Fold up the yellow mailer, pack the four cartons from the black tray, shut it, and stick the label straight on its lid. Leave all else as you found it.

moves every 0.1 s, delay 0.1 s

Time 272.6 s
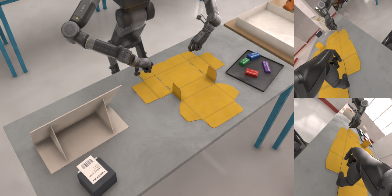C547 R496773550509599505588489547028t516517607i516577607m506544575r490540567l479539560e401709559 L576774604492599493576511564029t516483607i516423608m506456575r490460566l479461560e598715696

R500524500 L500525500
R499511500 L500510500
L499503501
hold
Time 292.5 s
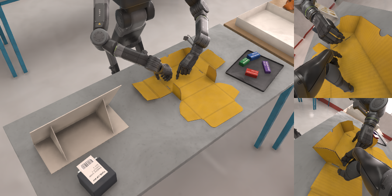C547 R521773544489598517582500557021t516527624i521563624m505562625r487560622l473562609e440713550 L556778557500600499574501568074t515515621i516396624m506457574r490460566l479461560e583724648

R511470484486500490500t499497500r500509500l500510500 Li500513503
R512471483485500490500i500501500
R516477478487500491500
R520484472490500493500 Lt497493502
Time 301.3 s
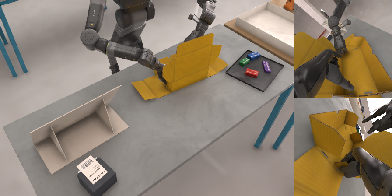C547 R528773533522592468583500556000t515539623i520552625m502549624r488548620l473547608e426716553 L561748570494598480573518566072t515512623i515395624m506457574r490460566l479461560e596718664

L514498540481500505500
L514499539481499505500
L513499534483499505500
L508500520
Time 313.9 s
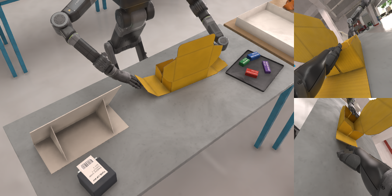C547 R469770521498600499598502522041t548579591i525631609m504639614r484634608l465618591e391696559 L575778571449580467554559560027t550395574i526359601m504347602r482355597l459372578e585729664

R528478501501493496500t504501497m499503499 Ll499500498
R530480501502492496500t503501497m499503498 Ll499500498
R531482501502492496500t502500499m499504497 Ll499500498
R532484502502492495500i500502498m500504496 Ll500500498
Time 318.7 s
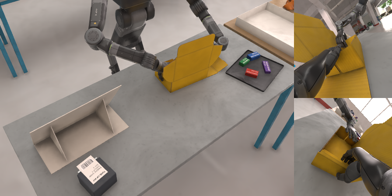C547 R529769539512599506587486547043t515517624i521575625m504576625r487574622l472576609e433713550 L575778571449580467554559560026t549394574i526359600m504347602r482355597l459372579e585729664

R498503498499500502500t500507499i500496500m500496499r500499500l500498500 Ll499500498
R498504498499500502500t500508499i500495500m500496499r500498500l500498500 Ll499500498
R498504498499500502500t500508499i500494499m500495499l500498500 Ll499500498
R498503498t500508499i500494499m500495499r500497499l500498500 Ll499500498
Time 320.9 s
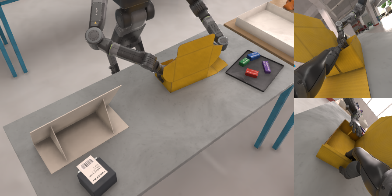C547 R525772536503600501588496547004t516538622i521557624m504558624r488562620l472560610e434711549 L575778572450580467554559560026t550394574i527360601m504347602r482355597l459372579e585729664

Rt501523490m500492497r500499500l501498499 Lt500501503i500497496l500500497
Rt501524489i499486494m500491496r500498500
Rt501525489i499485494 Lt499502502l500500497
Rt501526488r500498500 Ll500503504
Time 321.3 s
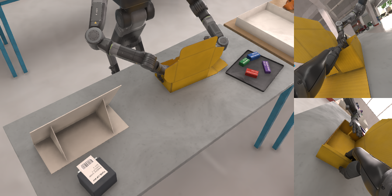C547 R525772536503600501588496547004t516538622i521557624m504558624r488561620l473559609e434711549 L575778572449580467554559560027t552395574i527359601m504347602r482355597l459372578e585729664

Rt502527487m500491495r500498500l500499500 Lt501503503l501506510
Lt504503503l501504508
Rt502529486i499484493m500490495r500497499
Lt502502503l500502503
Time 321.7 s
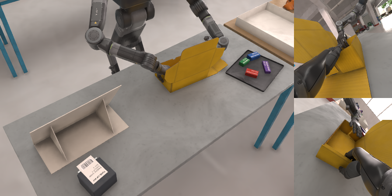C547 R525772536503600501588496547003t516538622i521556624m504557624r487559621l473559609e434711549 L576778571449580467554559560027t551395575i526359601m504347602r482355597l460375582e585729664

Rt502531484i498483492m501489494l501498499 Lt500501502l500502503
R501501500 L498499503t499501502l500503503
R501499500t502532483i498482492r501497499 L498482503l500503504
L494467501501501498500t500500501l500503504
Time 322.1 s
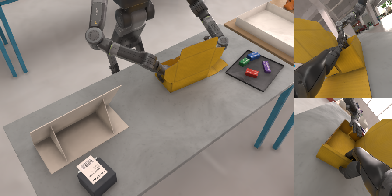C547 R525772536503600502588496547003t515538622i520556624m504557624r487559620l473559609e434711549 L575777572450580467554559560028t551396576i526359601m504347602r482355597l460376583e585729665

L487459499502502494500t502499499l500501501
L477466500504504490500t504500498l500500499
Rt501534482m500489494 L471475499505506486500t504500498l500499498
L468482498506506484500t501500499e514484496
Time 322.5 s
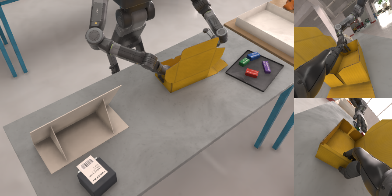C547 R526772535503600502588497547003t517538623i528555624m504557623r488558620l474559609e434711549 L572766572454584471559554561028t552396576i526359601m504347602r482355597l460379587e590726671

R499499501 L468484497506506484500
L467484497506506484500t501500500
Ri492482491m501488494r500497499l501499500 L467485497507507484500
L467485498507507484500
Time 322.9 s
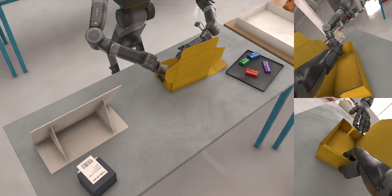C547 R525772536503600502588497547003t516538623i528555624m503556623r488558620l474559609e434711549 L559758571475595483575530558028t555396575i526359601m504347602r482355597l460378585e595719668

L467485498506506485500
Rt506532483i501482492m502487493r500496499 L475488498505504488500t499499500
L488493499502502494500t498499500
Rl499500500 Lt500500499
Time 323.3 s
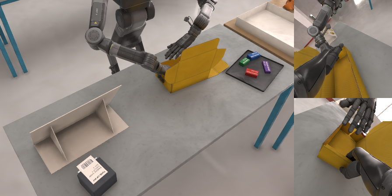C547 R525772536503600502588496547003t512538622i517556624m503557624r488558620l474558609e433711549 L547753570495600493584508553028t556396575i526359601m504347602r482355597l460378585e596715657

L500499502t501501500
Lt501500500
hold
hold
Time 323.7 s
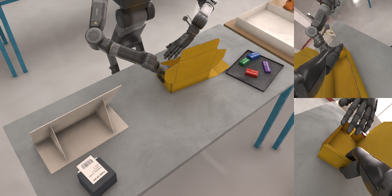C547 R525772536503600502588496547003t513538623i519556624m503557623r487557621l473558609e433711549 L546753570496600493584507553029t556396574i526359601m504347602r482355597l460378585e596714657

R499499501 Lt499500500
R498499502 L499498501
hold
Rt506532484m502487492r501496498l500499500 L499499502500501500500
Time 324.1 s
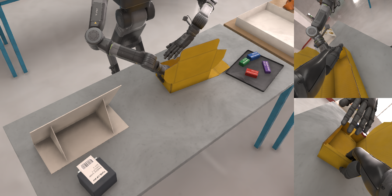C547 R525772536503600502588496547003t513538622i519556624m503556623r487557621l473558609e433711549 L546753570496600493584507553028t555396574i526359600m504347602r482355597l460378585e596714657

L500499501
L500499501
hold
Lt513510506i498503503m499510509r500503503
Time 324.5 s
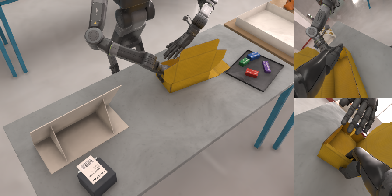C547 R525772536503600502588496547003t514538623i519556624m506556623r488557620l473558609e433711549 L546752570496600493585507552028t555396574i526359600m504347602r482355597l460378585e596714656

Lt523535523i494515513m499548524r501526518l501509509
Lt511565540i491527519m500592506r504577517l507546519
Lt474585544i492528516m502592466r507596479l516577498
Lt445580527m503555449r506569450l515567468
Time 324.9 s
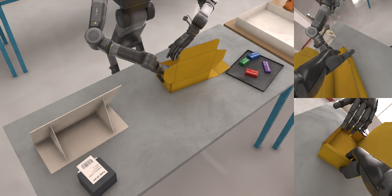C547 R525772536503600502588496547003t514538623i519556624m507556623r488557620l473558609e433711549 L546753570496600493585507552025t577430597i520377615m503402625r484391618l463394598e596714656

Lt452551509m502516466r503525454l519530458
Lt474526498r501503480
Rt507532484l500499500 Lt491510497m500500497r500499496l501500494
Lt493504499m500500499r500500499l501500497
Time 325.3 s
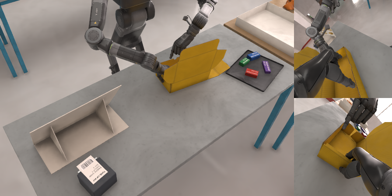C547 R525772536503600502588496547003t514538623i519556624m507556623r488557620l473558609e433711549 L546753570496600493585507552068t522510624i516398625m506457575r490460567l478461561e596714656

hold
Rm498486492
hold
Lt499500500
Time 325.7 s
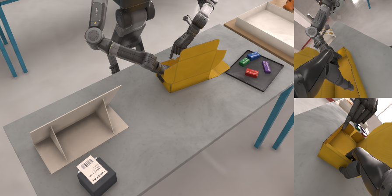C547 R525772536503600502588496547003t514538623i519556624m502556623r488556620l473557609e433711549 L546753570496600493585507552070t516512623i516398625m506456574r490460566l479461560e596714656

Rm504488493l500499500
hold
L493500496
Rt506531484i501481491m501487492l500499500 L475502485500502500500
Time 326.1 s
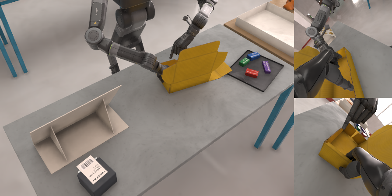C547 R525772536503600502588496547003t515538623i519556624m504556623r488555620l473556609e433711549 L546753570496600493585507552070t515512623i516398625m506457574r490460566l479461559e596714656

L458504474500504500500
R499500500 L450505469500504500500
Ri497483492r500499500 L454508472500503500500
L463513480
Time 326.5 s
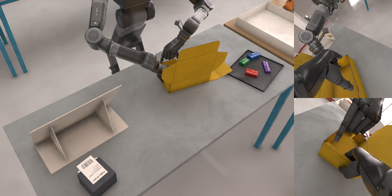C547 R525772536503600502588496547003t516538623i523556625m502555622r488555619l473555609e433711549 L530755560495600494587507548070t515512623i516398625m506457574r490460566l479461559e587717644

L476519488
Ri502481491r500498499 L489524496
L498523500499500500500
L502518502
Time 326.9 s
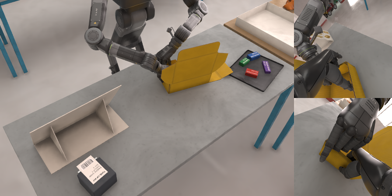C547 R525772536503600502588496547002t515538623i516556624m502555622r488555619l473555609e433711549 L521763555495600494588507548070t515512623i516398625m506457574r490460566l479461559e579720637

L503513502
L505514504
R500501501 L507518505
R500504501 L510522507m500500503
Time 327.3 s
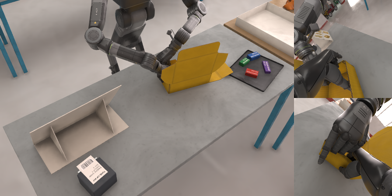C547 R525772536503600501588496547002t515538623i517556624m502555622r488555619l473555609e433711549 L521766555494599491588509547070t515512623i516398625m506456571r490460566l479461559e578721638

R500507501t504531484i503480490r500499500 L511523507m500501505
R501509501 L510523507
R500511501 Lm500502506
R500511502i498481492m503487492r500498499
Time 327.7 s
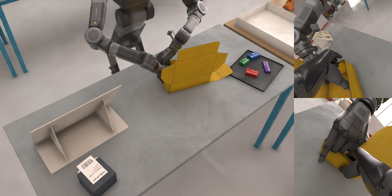C547 R525773535504600501588496546002t516539623i522557625m502555622r488555620l473555609e434711549 L521766555494599490588510547071t515512623i516398625m506455571r490460566l479461559e578722639

Rt505535480i497481491m503493498r500498500 Lm499503506
Lm499503506
hold
hold
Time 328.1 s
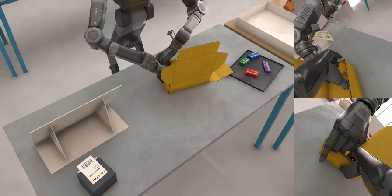C547 R524773536504600501588496547002t515540622i516558624m504557624r487556621l473555609e434712549 L521766555494599489588511547070t515512623i516398625m506456572r490460566l479461559e578722639

hold
Lm500503506
R501509502r501496499 L508517506
R501507502 L506500505e505494497
R500504502 L506483505m500503505
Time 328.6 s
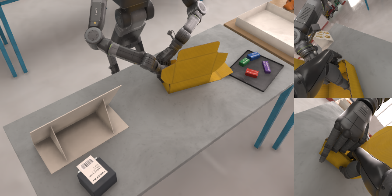C547 R524773536504600501588496547002t515540622i517558624m504557624r488556621l473555609e434712549 L522766555494599490588510547070t515512623i516398625m506457575r490460566l479461559e578722639

R500501502 L512469507m501503503
R501500500500498501500 L521462511m500499498
R506500496500491501500 L535472519501499499500m500497496
R510500494500487500500 L545483523m500497496
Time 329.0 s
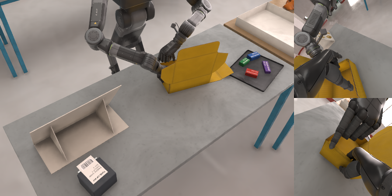C547 R525773535503600501587497549002t516540622i517558625m504557624r488555621l473555609e433711549 L528755559496600493588507548069t515512623i516398625m506459577r490460566l479461559e584717640

R508500496500490500500 L551493525502498499500
Rt504532481i503478490m500491496r500497499 L551496525502497499500
L551497525502496499500
L550497524502496498500
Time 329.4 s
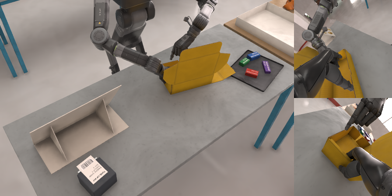C547 R527773533503600502581496559002t519541622i523560625m504556624r488553620l473555609e440711548 L549752568497600495586505551070t515512623i516398625m506456575r490460566l479461559e594713652

Rt498532481i494476488 L551497524503496498500
L551497523503496498500
R500500501 L552498524503496498500
L551498523502496498500
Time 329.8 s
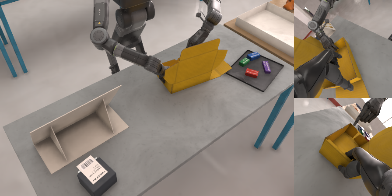C547 R527773533503600502581497559002t520541622i523559625m504557624r487554621l473555609e440711548 L571751578500600498583501556070t515512623i516398625m506456575r490460566l479461559e601709664

L551497524502496498500e511486524
L551497524502496499500e510485521
L551497523502496499500
L550498524502496498500
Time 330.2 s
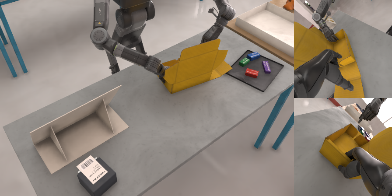C547 R527773533503600502581497559002t520541622i523559625m504557624r487554621l473555609e440711548 L590750586502600500580498560070t515512623i516398625m506456575r490460566l479461559e606704674

Rt498532481i497476488r501496499 L548500527502494498500
L546503532502491499500
L541506536501488499500
L538511539500487499500
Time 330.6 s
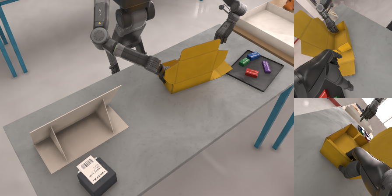C547 R527773533503600502581497559002t519541622i521559625m503557624r488554621l473555609e440711548 L612751598503600503573495568070t515512623i516398625m506456575r490460566l479461559e608700683

Ri499476489m501490495r501495498 L535516538500488500500
L534523535500491500500
L531533528501495499500e498503507
L525535520
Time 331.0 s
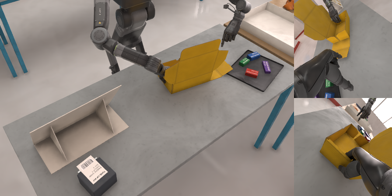C547 R527773533503600502581497559002t518541622i522559625m503557624r488554621l473555609e440711548 L628759613503600504562495579070t515512623i516398625m506456575r490460566l479461559e608698694

L514522511
Rt498532482i498475488 L504506504500500500500
hold
hold
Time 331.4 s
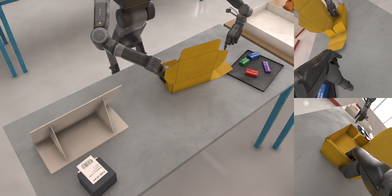C547 R527773533503600502581497559002t518541622i521559625m503557624r488554621l473555609e440711548 L633767617503600504561495579070t515512623i516398625m506456575r490460566l479461559e607700694

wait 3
L498499499
hold
hold
Rt497532482i500476489 L499498500
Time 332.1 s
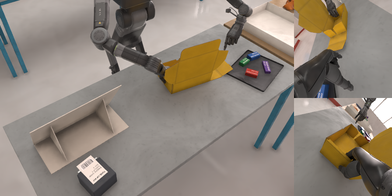C547 R527773534503600502581497559002t518541622i520559625m503557624r488554621l473555609e440711548 L633767617503600504561495579070t515512623i516398625m506456575r490460566l479461559e607700693

hold
hold
Ri502479491m502490495
hold
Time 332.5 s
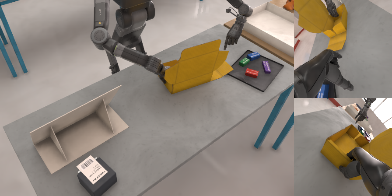C547 R527773534503600502581497559002t516541622i517559625m503557624r488554621l473555609e440711548 L633767617503600504561495579070t515512623i516398625m506456575r490460566l479461559e607700693

Li501497499m499499508r500501503l500500501
Ri504481492m500491496 Li503497499m498488532r500500522l501503511
Li505497499m498467546r497477548l499492536
Ri503479490 Lm499446537r496443550l495462546
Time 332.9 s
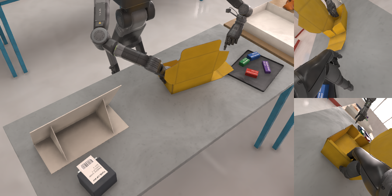C547 R527773534503600502581497559002t515541622i517559625m505557624r488554621l473555609e440711548 L633767617503600504561495579071t515512623i517398625m505455588r490462574l479463563e607700693

Rt499531482i501477489m501490495 Lm500452518r497441529l491439530
Ri497474487 Lm500471503r501460506l494449507
Rt498533481i494474486 Lm500488499r501482498l498471494
Ri499477489m500491495r501493497 Lm500495499l501489495
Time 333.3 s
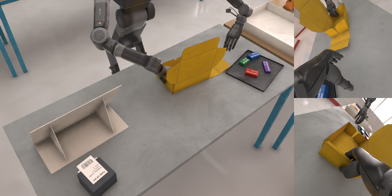C547 R527773533503600502581497559003t515540622i520559625m505557624r488555622l473555609e440711548 L633767617503600504561495579096t515512623i521399626m504398626r487402623l472407608e607700693

Lr500496499l501495497
Lt500489501i501490496m500490498r499491497l499495497
Rt501532482i497476488 Lt499477502i502492497m500481494r498482493l496494496
Lt499463502i502492497m500481494r498482492l496495497
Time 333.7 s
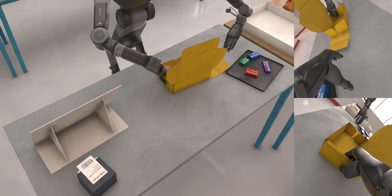C547 R527773533503600502581497559003t515540622i523559625m505557624r488555622l473555609e440711548 L633767617503600504561495579096t515509624i521398625m504391625r487391621l472397603e607700693

Lt500461499i502492497m500486495r498483490l497495497
Ri499477489 Lt504458490i501492497m500490496r499489493l498495496
Lt507459482i501492497m500492497r499493495l498495496
Lt508463476i501492496m500493497l498495496
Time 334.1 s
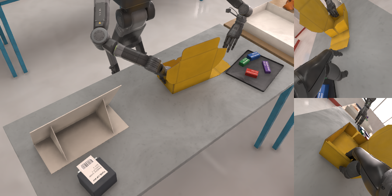C547 R527773533503600502581497559003t515540622i520559625m504557624r488555622l473555609e440711548 L633767617503600504561495579074t514469625i523390623m504371618r485371611l468392600e607700693

Lt507472479i501492495m500494497
Ri500478490 Li501490494l499495496
Ll499495496
Lt503499498i500493495l498495496
